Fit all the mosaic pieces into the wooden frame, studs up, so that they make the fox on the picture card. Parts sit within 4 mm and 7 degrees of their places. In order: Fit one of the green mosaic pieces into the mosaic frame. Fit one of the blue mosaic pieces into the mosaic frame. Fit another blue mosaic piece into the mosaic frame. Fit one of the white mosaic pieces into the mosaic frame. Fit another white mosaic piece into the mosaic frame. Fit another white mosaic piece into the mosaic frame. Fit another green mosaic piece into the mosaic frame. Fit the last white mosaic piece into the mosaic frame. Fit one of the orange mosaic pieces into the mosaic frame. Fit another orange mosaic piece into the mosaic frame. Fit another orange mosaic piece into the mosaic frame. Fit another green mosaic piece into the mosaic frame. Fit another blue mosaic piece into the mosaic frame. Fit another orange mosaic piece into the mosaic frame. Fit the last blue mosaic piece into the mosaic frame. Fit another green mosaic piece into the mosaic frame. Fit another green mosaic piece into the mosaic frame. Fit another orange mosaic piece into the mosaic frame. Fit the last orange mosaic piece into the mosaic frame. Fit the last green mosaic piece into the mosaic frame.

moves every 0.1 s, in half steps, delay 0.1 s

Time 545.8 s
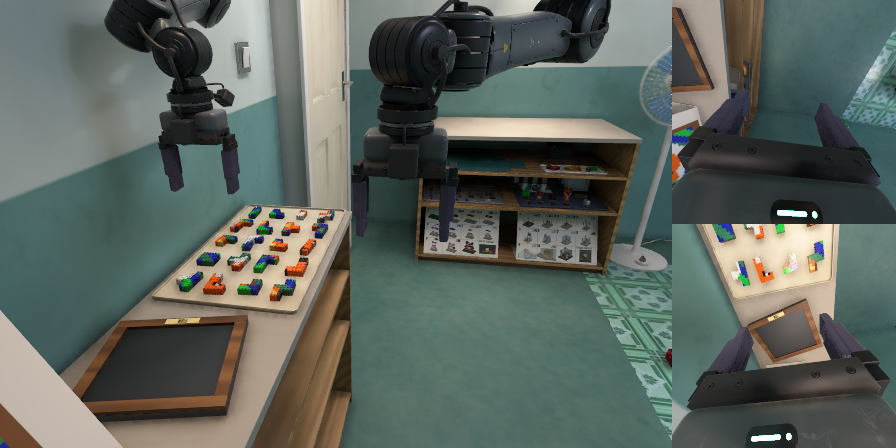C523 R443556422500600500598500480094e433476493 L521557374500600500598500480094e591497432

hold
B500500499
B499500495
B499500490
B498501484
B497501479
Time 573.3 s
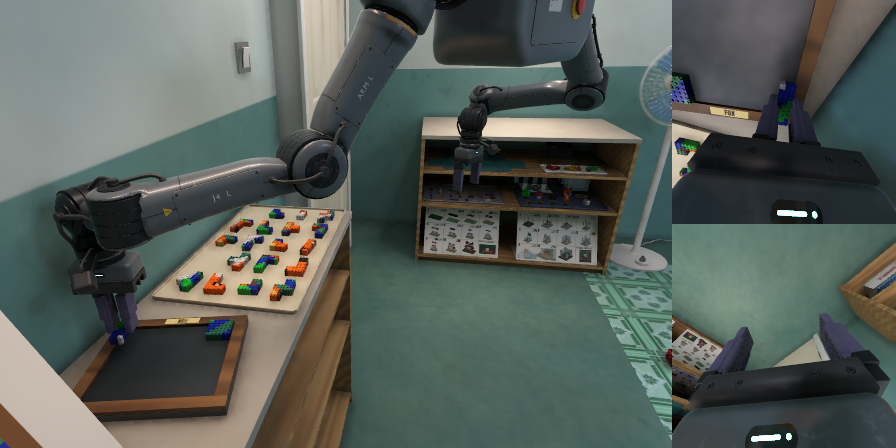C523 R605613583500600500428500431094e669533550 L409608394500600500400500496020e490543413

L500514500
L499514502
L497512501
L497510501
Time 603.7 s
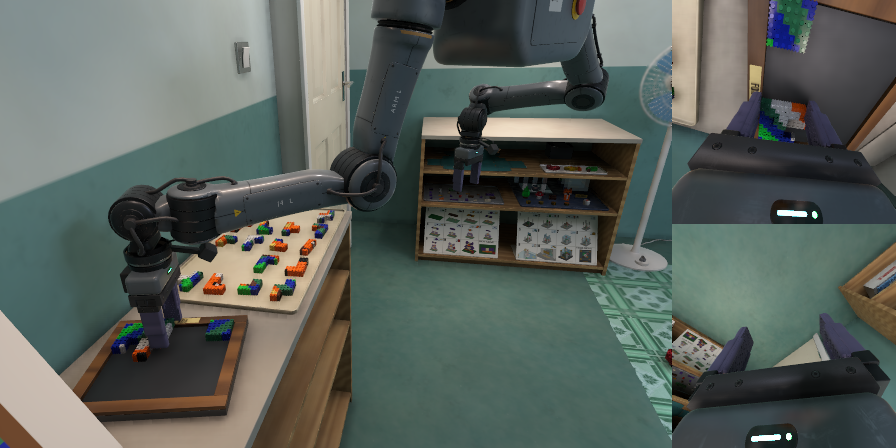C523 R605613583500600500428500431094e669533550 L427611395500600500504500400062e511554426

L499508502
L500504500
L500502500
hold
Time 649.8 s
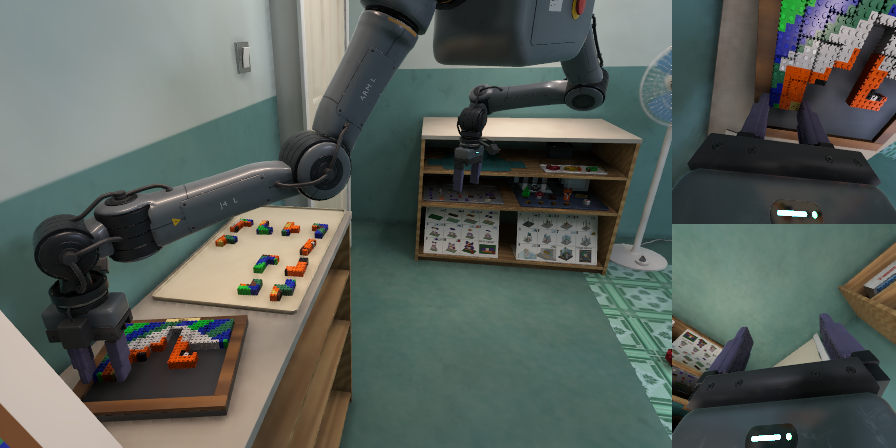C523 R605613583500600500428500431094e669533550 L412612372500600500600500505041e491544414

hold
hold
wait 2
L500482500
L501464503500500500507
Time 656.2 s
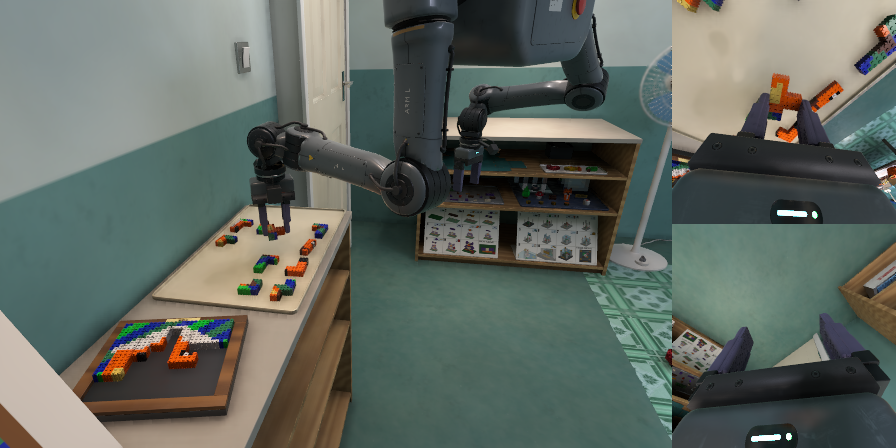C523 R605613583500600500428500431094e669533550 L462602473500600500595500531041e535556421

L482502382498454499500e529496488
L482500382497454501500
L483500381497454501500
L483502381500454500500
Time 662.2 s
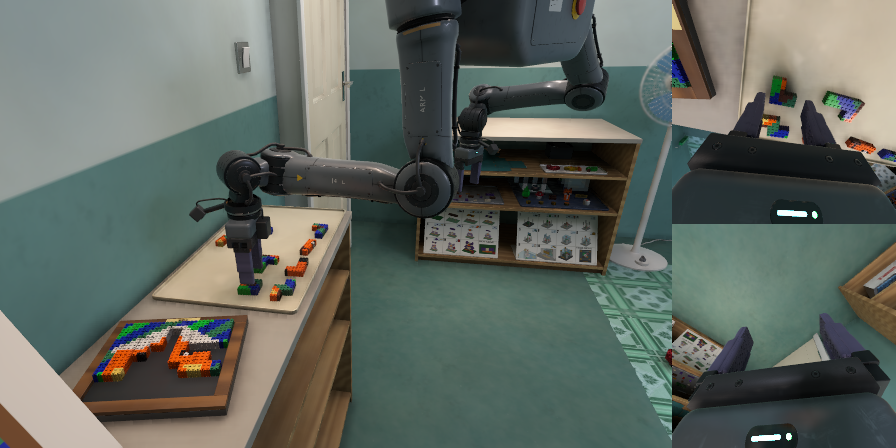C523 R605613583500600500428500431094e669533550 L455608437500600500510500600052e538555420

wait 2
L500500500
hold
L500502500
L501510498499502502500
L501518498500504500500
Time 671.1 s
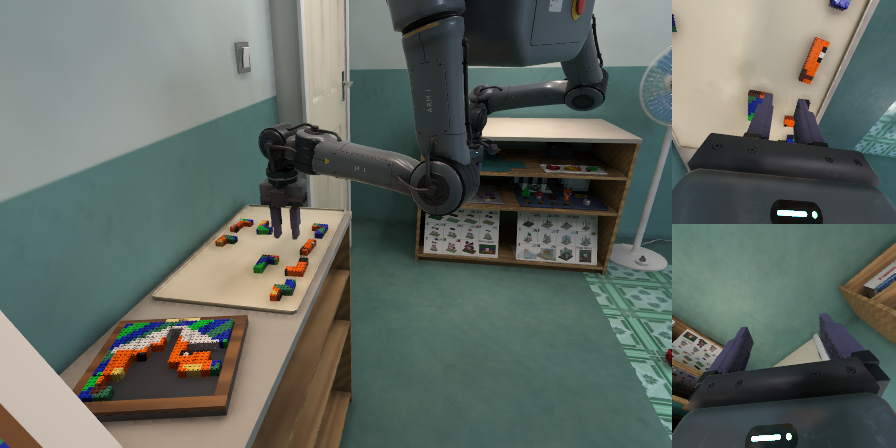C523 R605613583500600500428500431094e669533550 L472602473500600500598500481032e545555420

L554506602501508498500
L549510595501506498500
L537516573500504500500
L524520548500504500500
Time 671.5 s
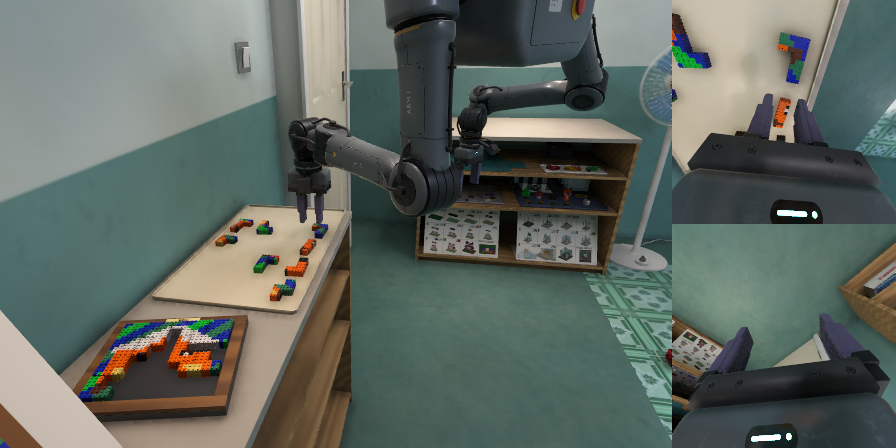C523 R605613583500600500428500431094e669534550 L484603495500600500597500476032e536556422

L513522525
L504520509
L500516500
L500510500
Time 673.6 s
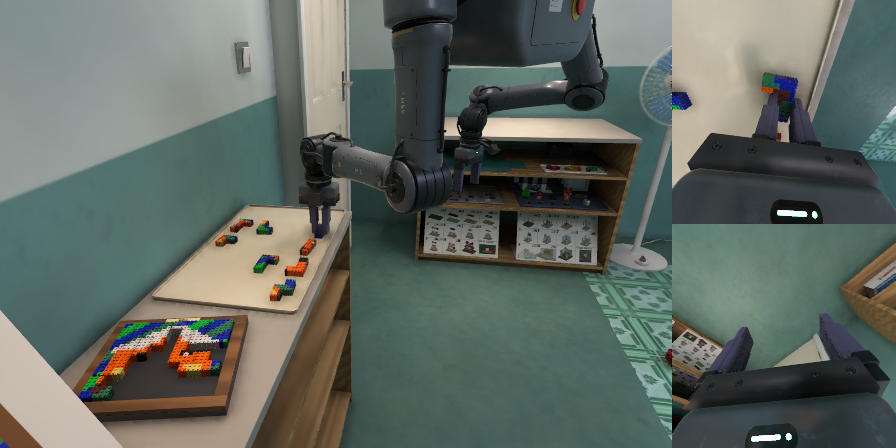C523 R605613583500600500428500431094e669533550 L488615503500600500597500475020e535556426

hold
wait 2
L500480500
L499462497
L488462485
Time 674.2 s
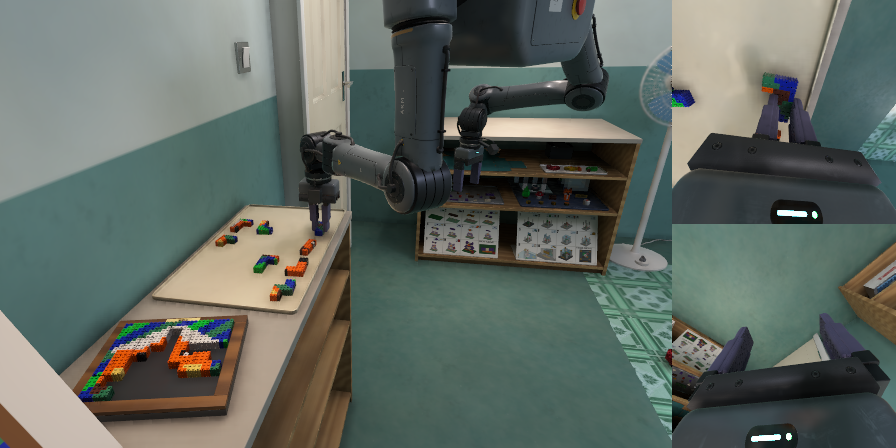C523 R605613583500600500428500431094e669533550 L488612503500600500597500475020e535556425

L477468469
L456478442
L437488416
L432496398e540496499
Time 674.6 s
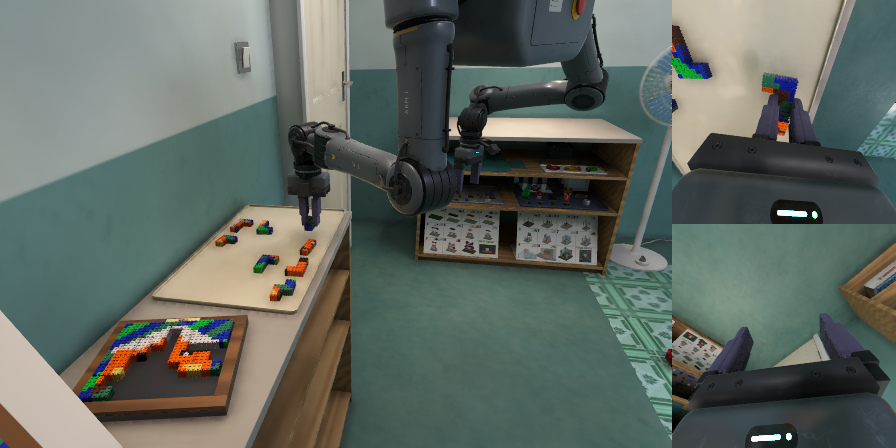C523 R605613583500600500428500431094e669533550 L480605493500600500597500475020e536556423

L432498394e538496507
L436500391e526498511
L437500390e515500517
L441500387499506502500e508502521
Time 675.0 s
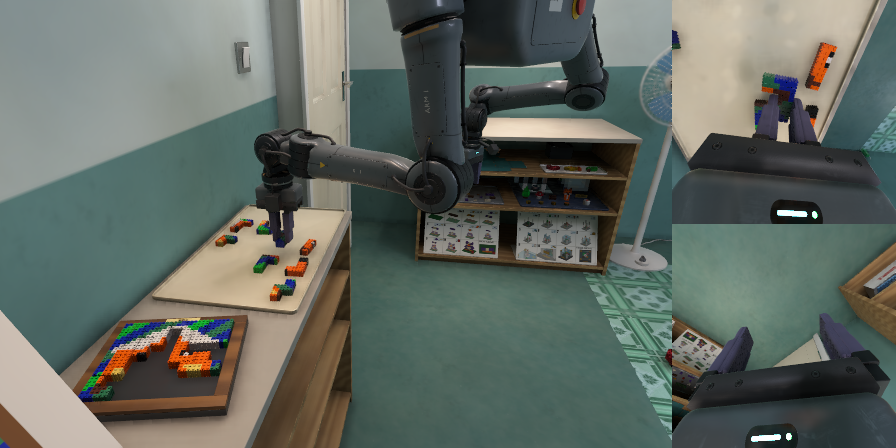C523 R605613583500600500428500431094e670533550 L466605469500600500597500475020e544555425

L448500387499514502500e499502525
L453500386500526500500
L458500386500538500500
L461500386497546501500
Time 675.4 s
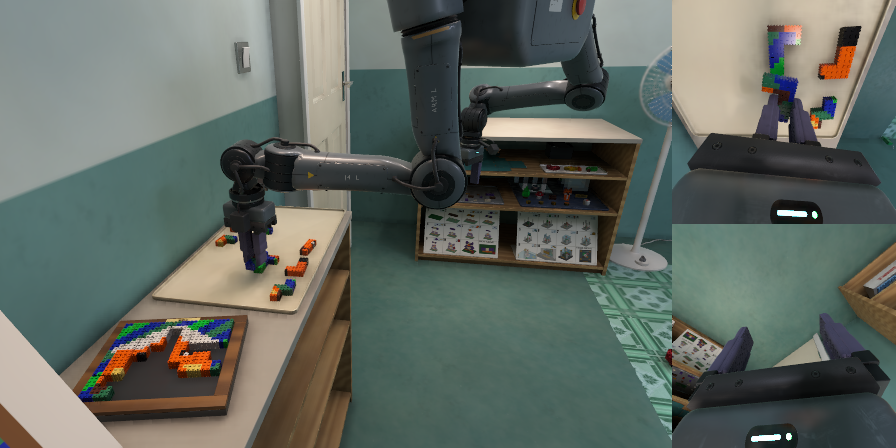C523 R605613583500600500428500431094e670533550 L454605443500600501592500461020e545556432

L463500385497548501500
L469500384499548502500
L476500384499548502500
L480498381500550500500
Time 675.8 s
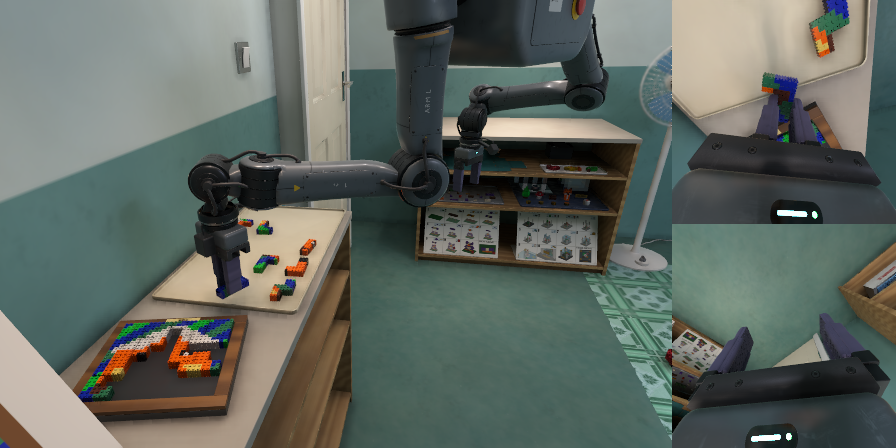C523 R605613583500600500428500431094e670533550 L447605417500600501572500431020e537557437

L483498381498550499500
L487500381497548501500
L493500380499548502500
L499500381500546500500
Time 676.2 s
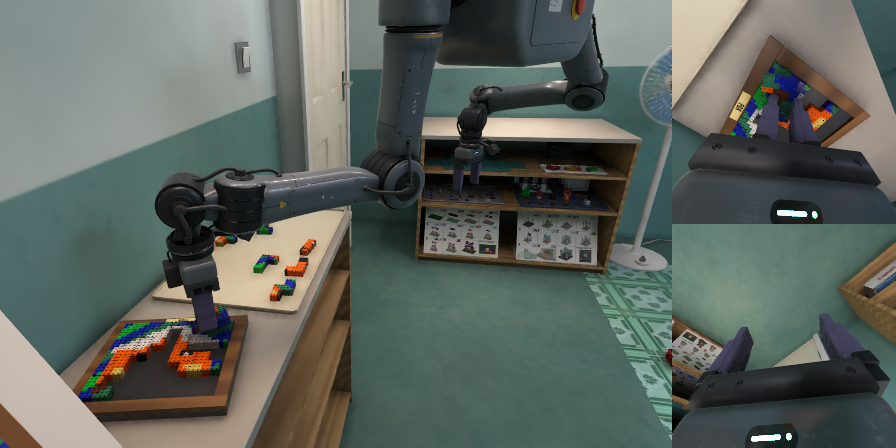C523 R605613583500600500428500431094e670533550 L444605391500600500541500409020e525556434

L502500388500544500500
L504500406497538501500
L505500432497530501500
L504500463500518500500
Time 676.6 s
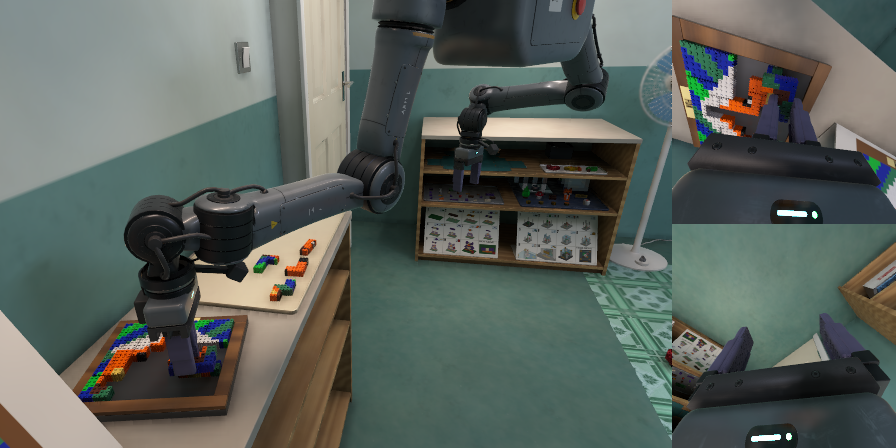C523 R605613582500600500428500431094e670533550 L445605368500600500511500401020e515555425

L502500485500506500500
hold
hold
hold
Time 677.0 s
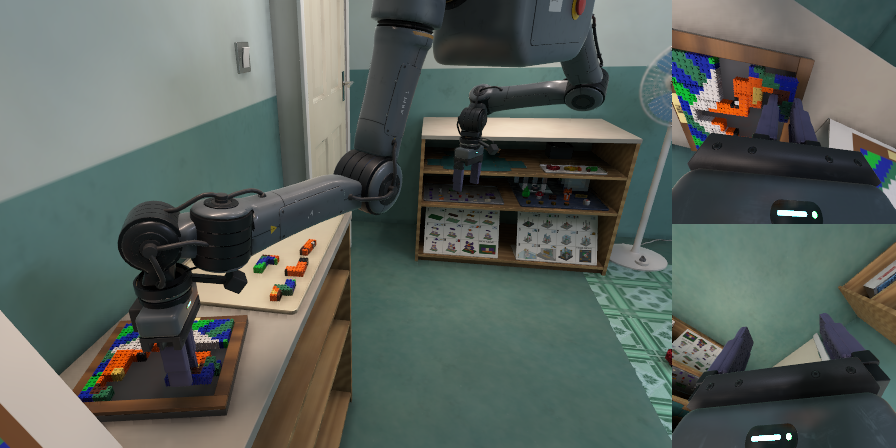C523 R605613583500600500428500431094e669533550 L445606364500600500505500400020e513554422

hold
L497508501
L497516501500502500500
L497516501
L500514500
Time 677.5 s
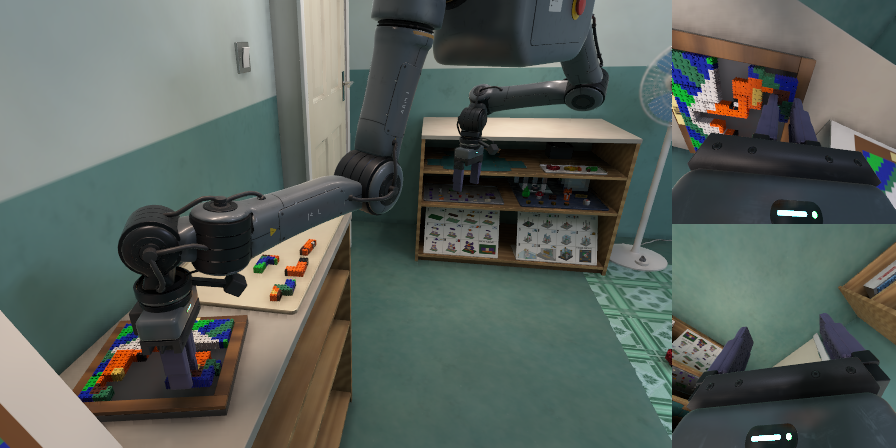C523 R605613583500600500428500431094e669533550 L445607364500600500505500400020e513554421

L500514500
L500514500
L501512498
L503510499
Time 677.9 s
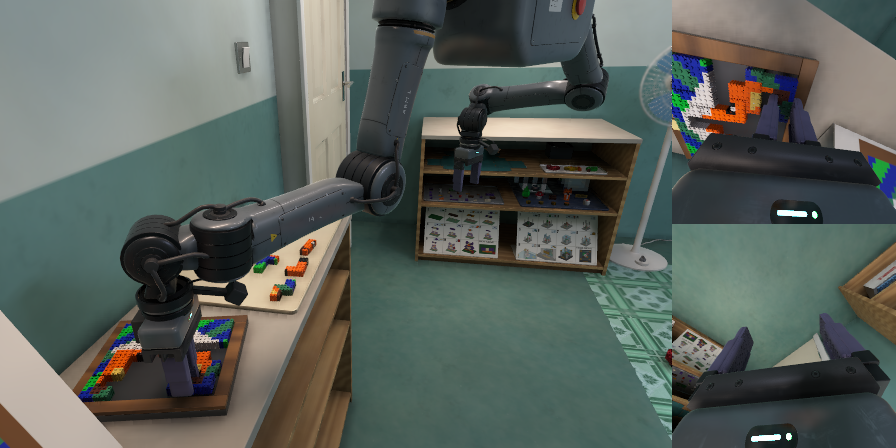C523 R605613583500600500428500431094e669533550 L445611365500600500504500400020e514554420

L503506499
L500504500
hold
hold
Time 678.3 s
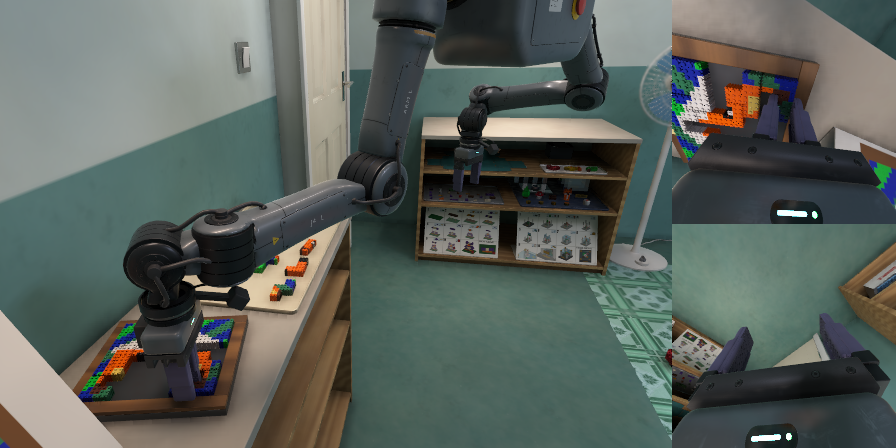C523 R605613583500600500428500431094e669533550 L445612364500600500504500400020e515554419

hold
L500500500500500500510
L500500500500500500505
hold
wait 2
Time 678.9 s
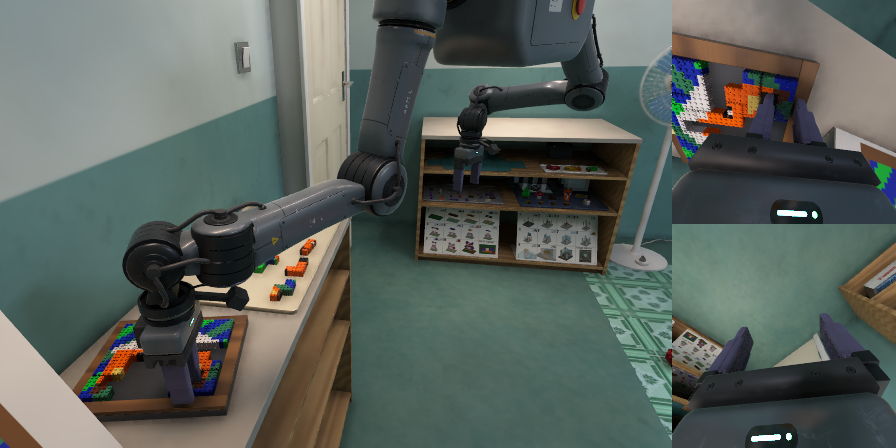C523 R605613583500600500428500431094e669533550 L445612364500600500504500400030e515554419

hold
hold
hold
L502482501
L501466503500498500507
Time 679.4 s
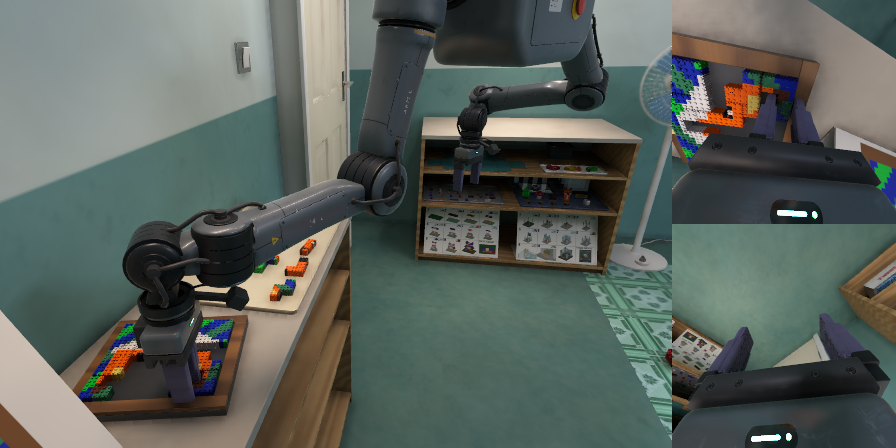C523 R605613583500600500428500431094e669533550 L445612364500600500504500400025e515554419

L497468517500494500500
L493476533500486500500
L492488566500470500500
L488498594500456500500
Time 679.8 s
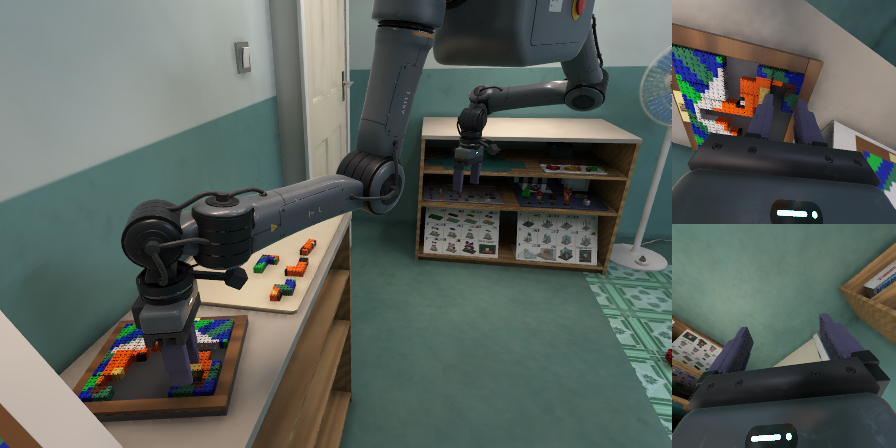C523 R605613582500600500428500431094e669534550 L445605368500600500510500401032e514554424

L492502611501448498500
L497500614501446498500
L501500612500446500500
L507502610502446501500
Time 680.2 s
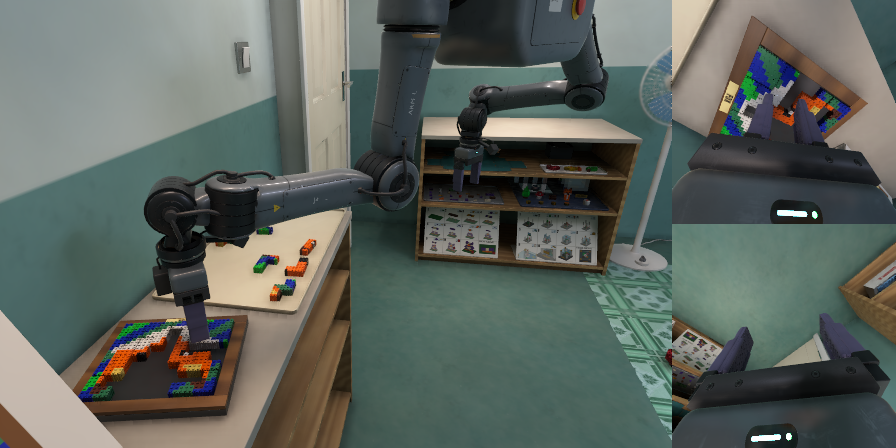C523 R605613583500600500428500431094e669534550 L443605391501600500546500411032e523556432

L513502612502444501500
L520500612500446500500e547500511
L526500609500448500500e547498504
L530500606502450501500
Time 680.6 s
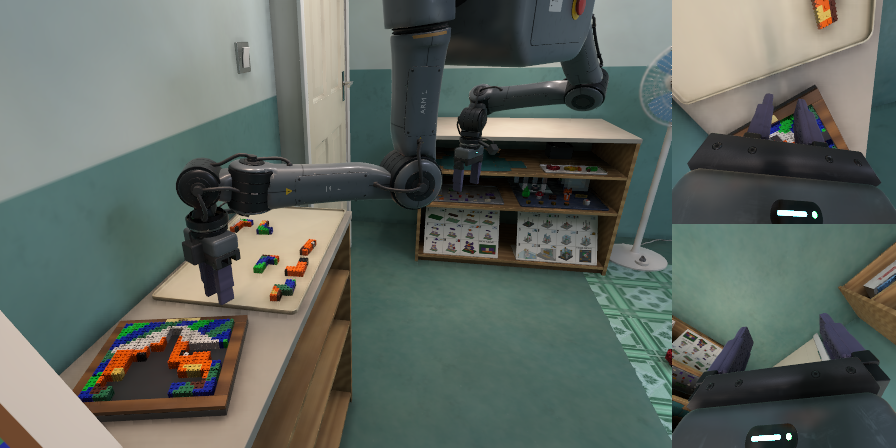C523 R605613583500600500428500431094e669534550 L446605417500600499579500438032e534557435

L536500605502460501500
L540500605500472500500
L547500605501486498500
L552500601503496499500
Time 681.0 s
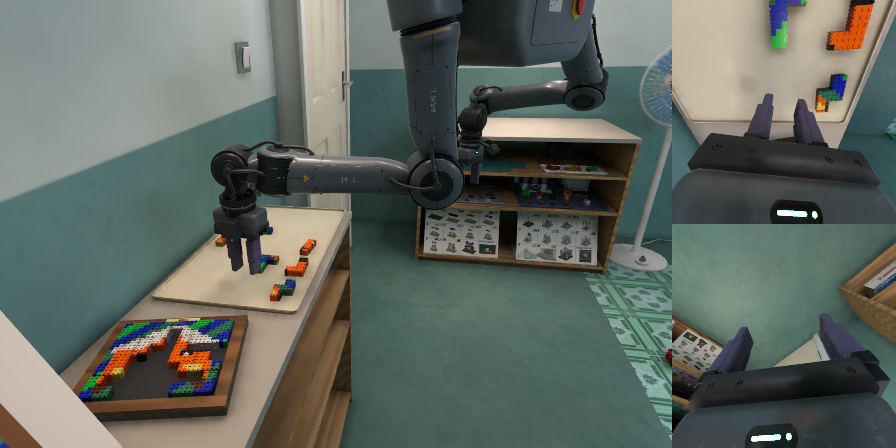C523 R605613583500600500428500431094e669533550 L454605441500600499594500465032e544556431

L560502601
L565502600
L567502594
L562504586
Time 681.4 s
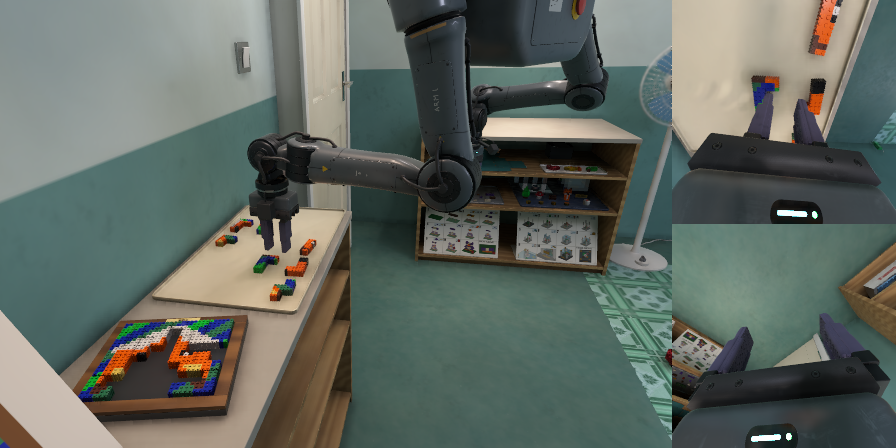C523 R605613583500600500428500431094e669533550 L467605463500600500595500468032e548554423

L551508565
L536512544
L518512521
L505510508
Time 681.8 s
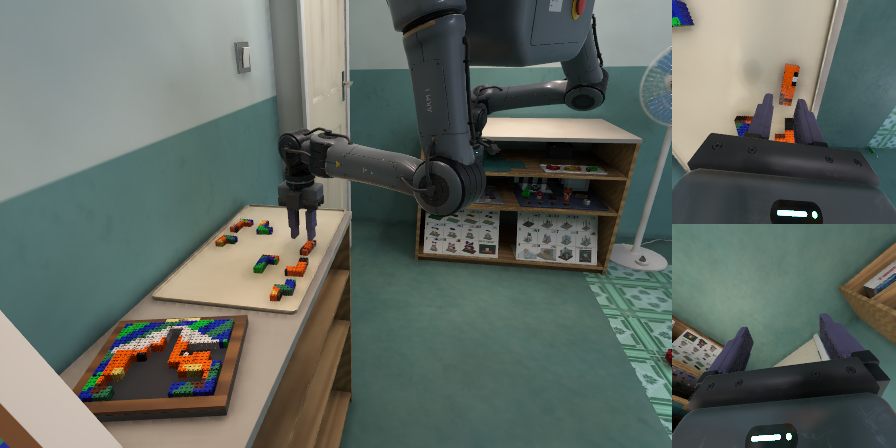C523 R605613583500600500428500431094e669533550 L479607478500600500595500467032e546554417

L499508502
L499506502500500500500
hold
hold
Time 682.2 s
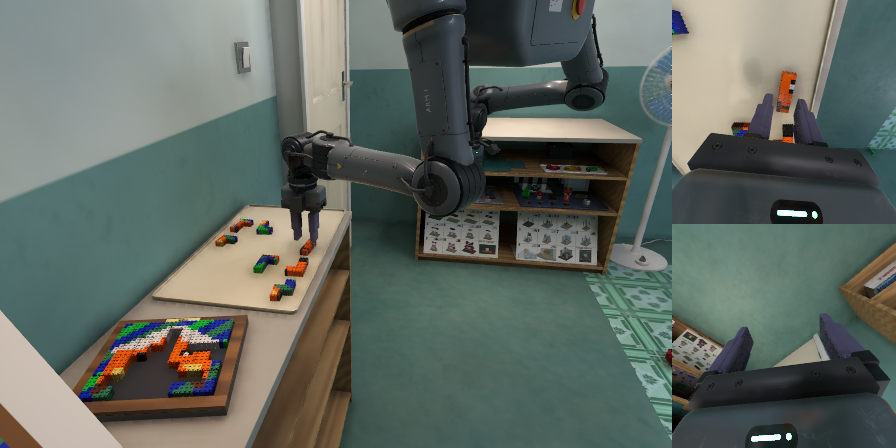C523 R605613583500600500428500431094e669533550 L480609480500600500595500467032e546554418

hold
L500510500500498500500
L502518501500496500500
L502522501
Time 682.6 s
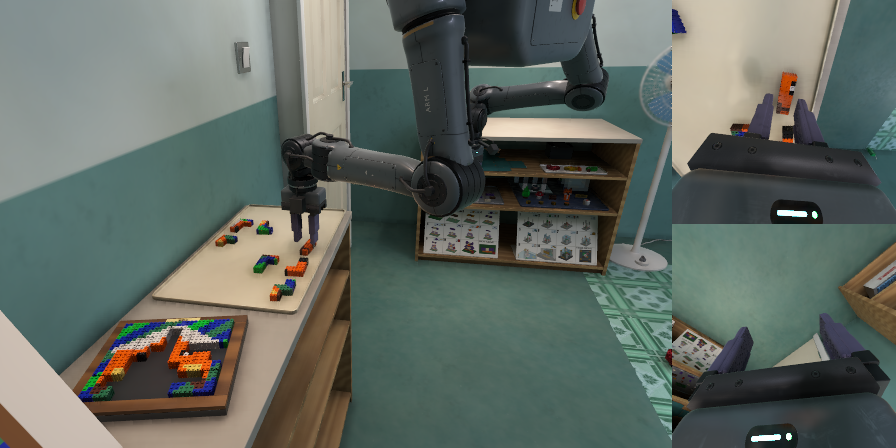C523 R605613583500600500428500431094e669533550 L480610480500600500595500468032e546554418

L500522500500498500500
L501516498
L500508500
hold
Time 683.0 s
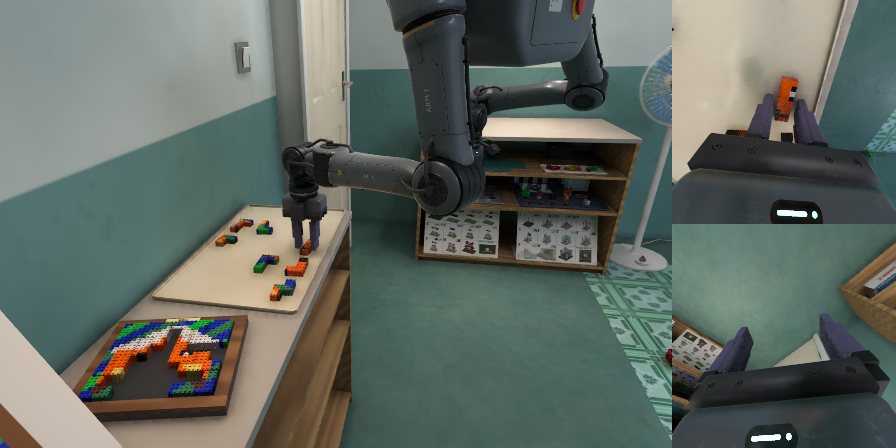C523 R605613583500600500428500431094e669533550 L480614480500600500595500470032e546554418

hold
L500500500500500500478
hold
hold
hold
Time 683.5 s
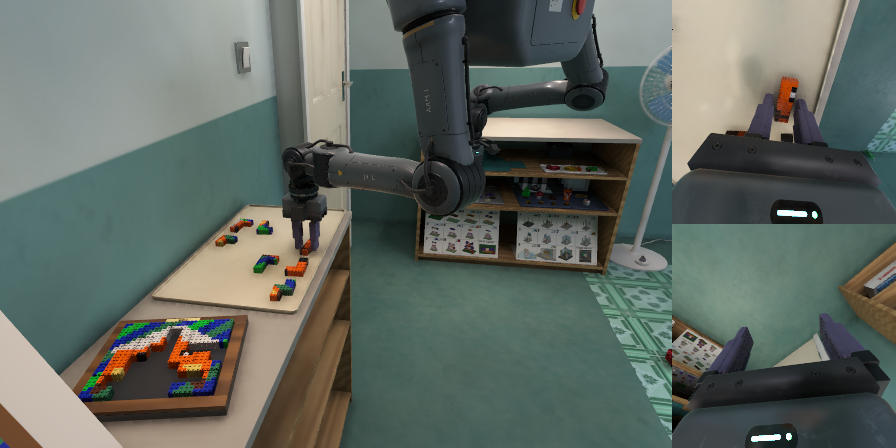C523 R605613583500600500428500431094e669533550 L480615480500600500595500470024e546554418

hold
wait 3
L500480500
L498460496
L492456483500494500500
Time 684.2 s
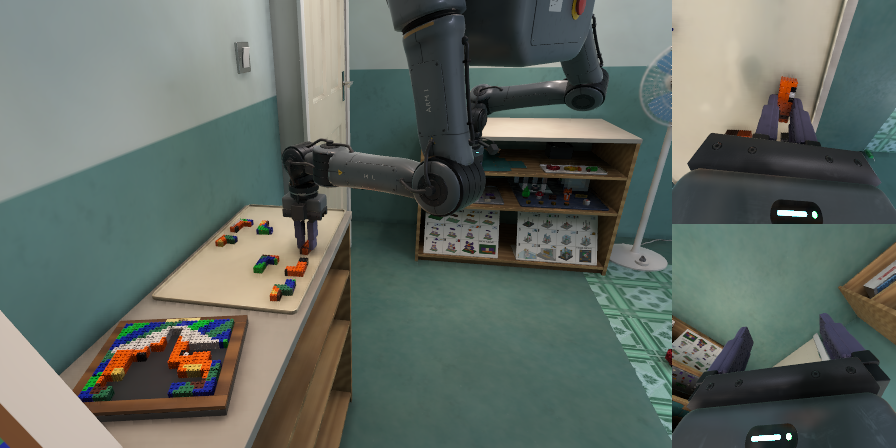C523 R605613583500600500428500431094e669533550 L480613480500600500595500470020e546554418

L483462466500482500500
L467470437500464500500e519498507
L450478407500448500500
L440488392500440500500
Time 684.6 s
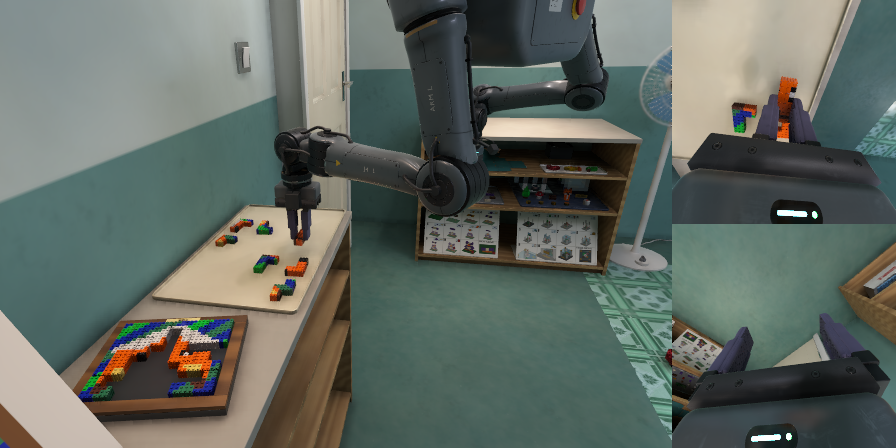C523 R605613583500600500428500431094e669534550 L476604471500600500599500484020e549554418

L437492385498438499500
L437496383497438501500
L437498383497436501500
L437500383497436501500
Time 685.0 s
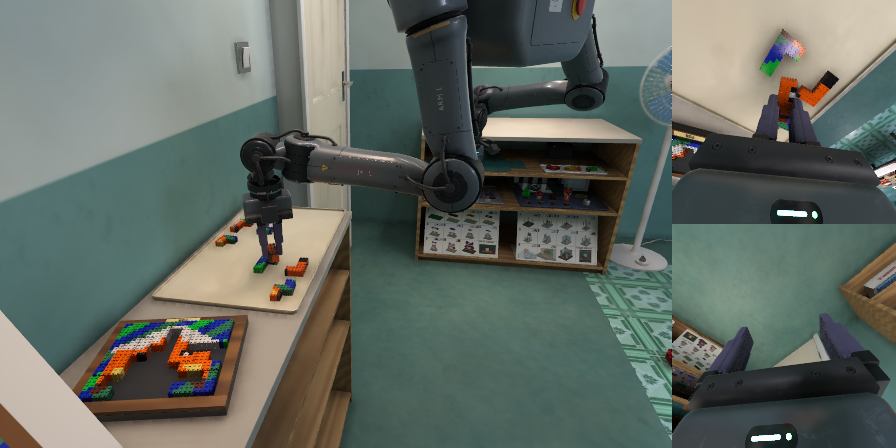C523 R605613583500600500428500431094e670534550 L462602446500600501595499531020e549554423

L435500381499436502500
L437500383499436502500
L436500384497436501500
L435502381498436499500
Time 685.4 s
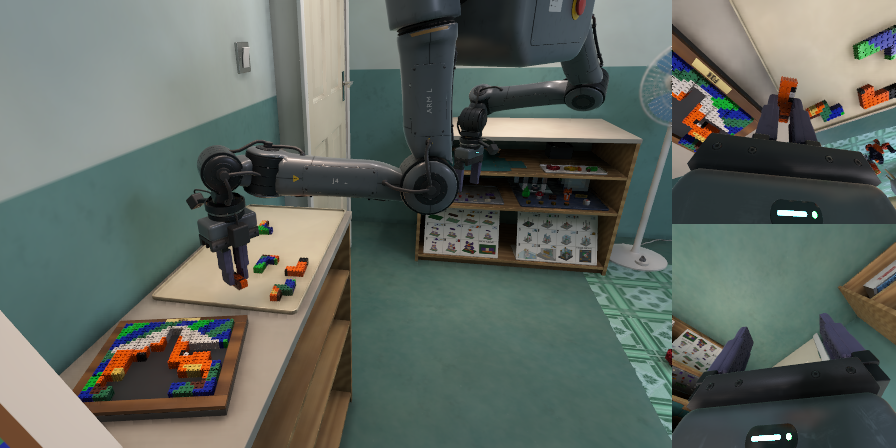C523 R605613583500600500428500431094e670534550 L449602421500600501569499573020e537556426

L435506381500436500500
L437508385497438501500
L442510393497440501500
L452510411497450501500
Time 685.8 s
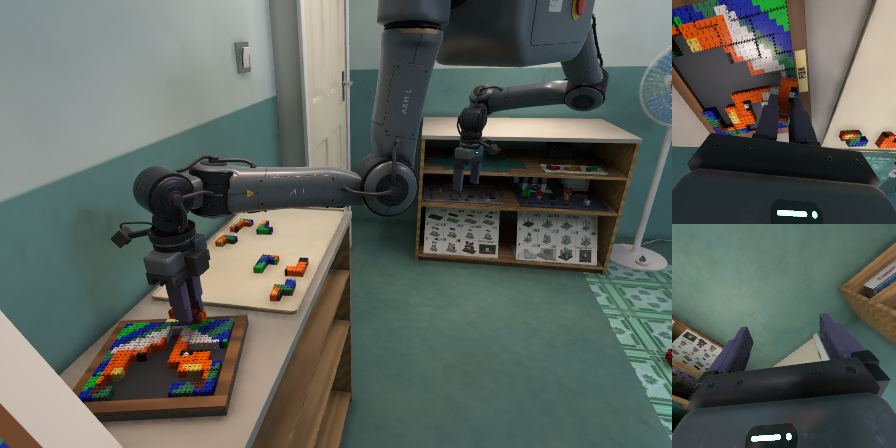C523 R605613583500600500428500431094e670534550 L435604395501600501526499596020e518555422

L463508434497462501500
L478504463499476502500
L491502485499490502500
hold
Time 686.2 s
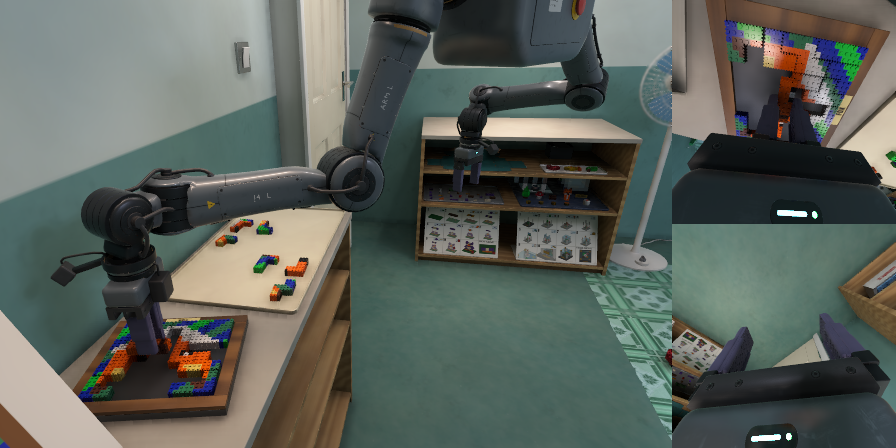C523 R605613582500600500428500431094e670534550 L427605380500600501497499600020e505551419

hold
hold
L499508497
L499516497
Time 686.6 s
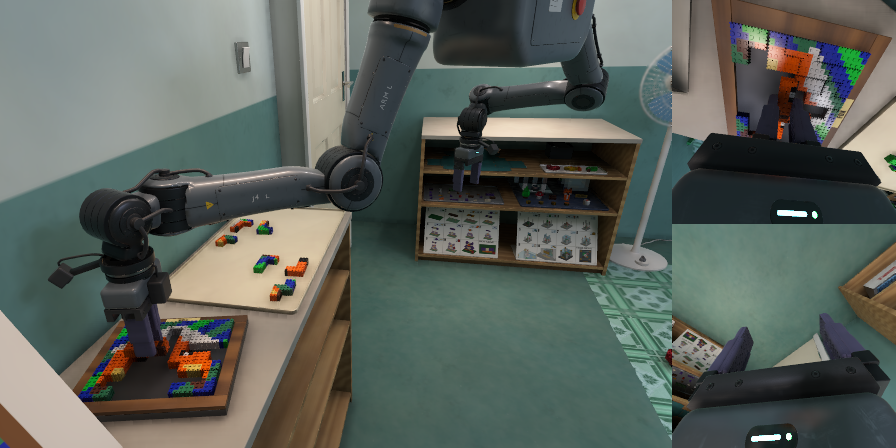C523 R605613583500600500428500431094e669534550 L427605379500600500496500600020e505551419

L500516500
L500514500
L500514500
L500514500
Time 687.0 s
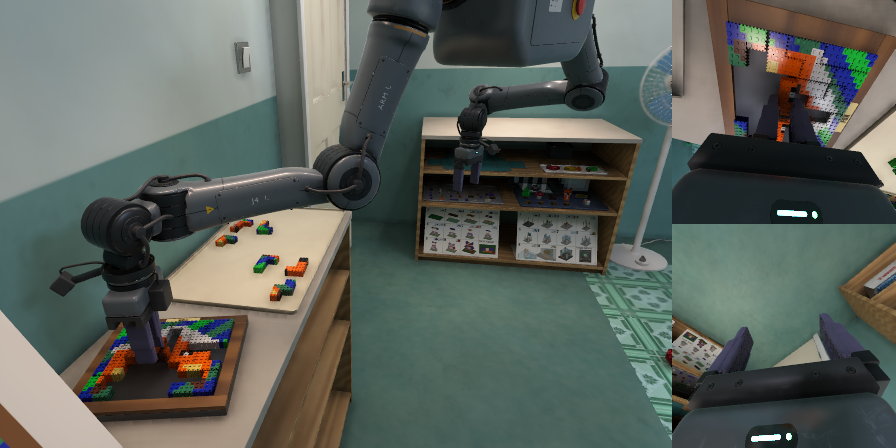C523 R605613583500600500428500431094e669534550 L427609379500600500496500600020e504551420

L499512502
L499510502
L500508500
hold
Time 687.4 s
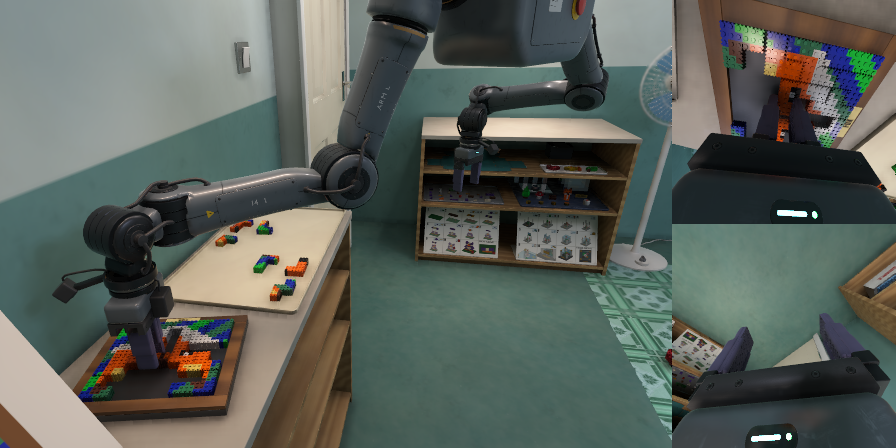C523 R605613583500600500428500431094e669534550 L426612379500600500496500600020e503551421

L500502500
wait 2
L502502501
L502502501500498500510
L502502501500498500505
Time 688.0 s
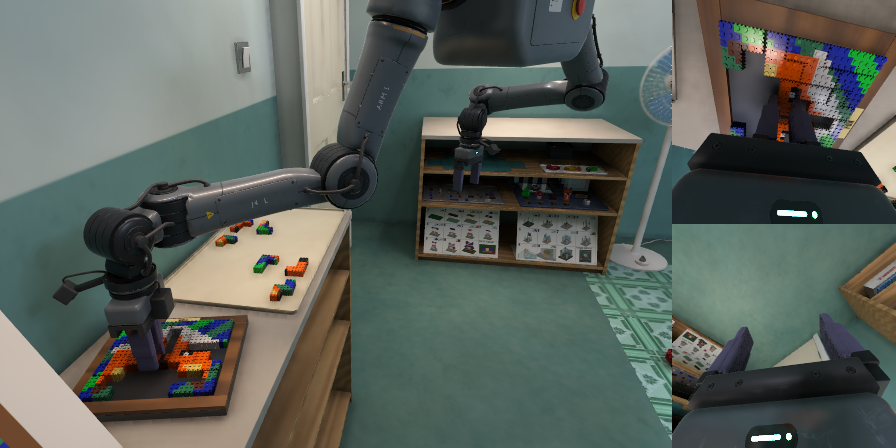C523 R605613583500600500428500431094e669534550 L426612379500600500495500600020e503551421

hold
hold
hold
hold
